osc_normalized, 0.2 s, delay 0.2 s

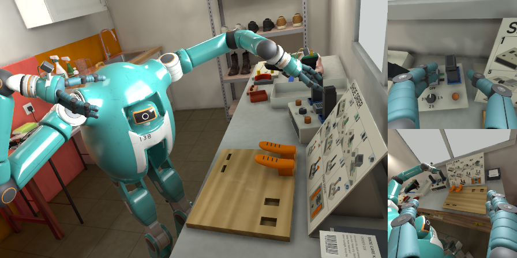R 295 -225 445, 54 76 -37, 68 -65 -34, 126, tips 0 -75 146, 12 74 147, -12 74 147. L 592 472 238, 59 45 -67, 51 -85 -12, 54, tips 0 36 146, 12 -35 147, -12 -36 147. Base. Camera 1030 -527 644, -69 57 -44, 70 69 -20

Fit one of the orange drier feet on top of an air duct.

[0.000, 0.000, 0.000, 0.000, 0.000, 0.000, -1.00, 0.000, 0.000, 0.000, 0.000, 0.000, 0.000, 0.000, 0.000, 0.000, 0.010, -0.230, -0.006, -0.054, 0.055, -0.024, 0.11, 0.000, 0.000, 0.000, 0.000, 0.000, 0.000, 0.000, 0.000, 0.000, 0.000, 0.000, 0.000]
